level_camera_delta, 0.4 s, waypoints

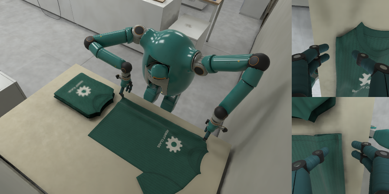R -57 1026 889, -2 100 -3, 52 4 86, 47, tips 0 -33 145, 12 31 147, -12 31 147. L 468 1023 578, -2 100 -3, -51 -3 -86, 47, tips 0 33 145, 12 -32 147, -12 -31 147. Base. Camera 1098, 7 76 64, 100 -9 0

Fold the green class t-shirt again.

R424485369503500499499t500499500i500500500m500500500 L422489370503501498501t500500500i500500500m500500500
